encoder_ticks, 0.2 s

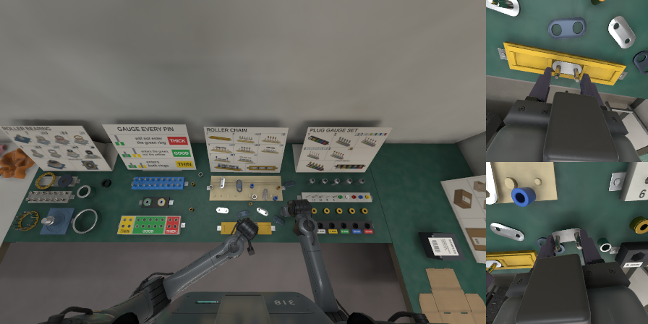R joints -23 1 -2 101 -1 -78 -4, 282 -240 45, 0 0 -100, 13 -99 0, 50. L joints -8 10 -60 96 17 -83 43, 202 -17 65, 0 0 -100, 0 -100 0, 58. Torso joints 643. Base. Head 0 69. Camera 216 0 950, 36 0 -93, 0 -100 0
1787,2061,2029,3193,2039,1162,1997,50,1956,2158,1371,3135,2247,1105,2533,58,643,0,0,2048,2048,2829

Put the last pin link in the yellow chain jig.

1757,2089,1944,3241,2098,1146,2057,42,1954,2187,1391,3214,2241,1050,2511,63,643,0,0,2048,2048,2829
